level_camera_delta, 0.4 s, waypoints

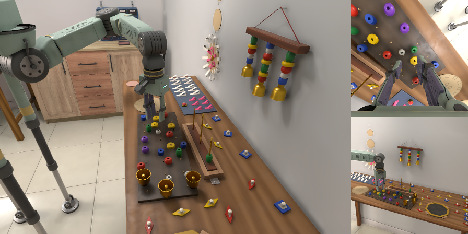R -63 398 627, 1 100 0, -84 1 55, 36. Base. Camera 468, 1 54 84, 100 -1 0

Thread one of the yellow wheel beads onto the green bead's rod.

R490511514500493501500 B500500500
